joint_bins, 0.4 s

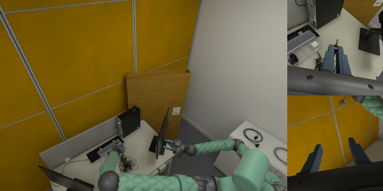R joints 68 1 -86 121 -2 -36 69, 422 448 551, 14 99 3, -99 14 0, 55. L joints 36 117 -80 108 41 16 51, 479 847 349, 82 -7 -57, -9 -100 0, 6. Torso joints 826. Camera -384 524 1702, 77 11 -63, 14 -99 1

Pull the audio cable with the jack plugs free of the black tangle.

128 128 128 128 128 128 128 127 117 135 139 125 120 150 136 0 128
